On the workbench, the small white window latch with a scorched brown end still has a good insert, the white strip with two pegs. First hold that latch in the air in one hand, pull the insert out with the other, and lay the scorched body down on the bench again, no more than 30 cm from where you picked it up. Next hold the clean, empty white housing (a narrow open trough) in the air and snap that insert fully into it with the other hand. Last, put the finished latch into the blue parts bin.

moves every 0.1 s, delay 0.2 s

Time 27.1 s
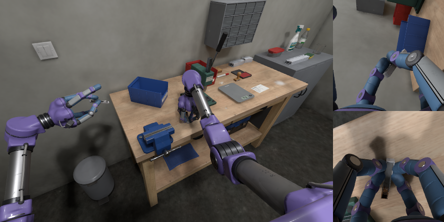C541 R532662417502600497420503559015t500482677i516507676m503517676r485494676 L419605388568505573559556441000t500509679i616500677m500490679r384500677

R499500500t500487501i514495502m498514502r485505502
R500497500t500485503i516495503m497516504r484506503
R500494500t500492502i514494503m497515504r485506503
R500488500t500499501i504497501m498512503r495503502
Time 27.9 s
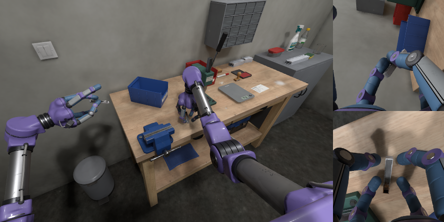C541 R532656416502600497420503560049t500468678i533500679m499536679r466501679 L419605388568505573559556441000t500509679i616500677m500490679r384500677

R506484503504525503500
R508485503504529504500m500499500
R509486503504531505500
R509486503504532505500
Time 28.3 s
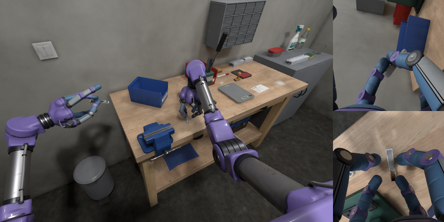C541 R533648418498600502441497580045t500468678i532500679m500533679r468500679 L419605388568505573559556441000t500509679i616500677m500490679r384500677

R511488502504532504500
R512491502504532504500
R514493502503532505500
R515494502503532505500
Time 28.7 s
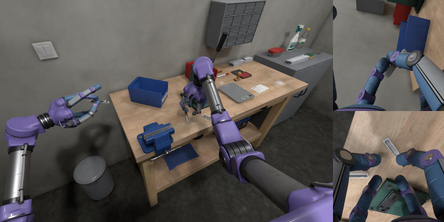C541 R537642419495599510484489598044t500468678i532500679m500532679r468500679 L419605388568505573559556441000t500509679i616500677m500490679r384500677

R516496501503532505500
R516497501503532505500
R517499501502532505500
R517501500502532505500
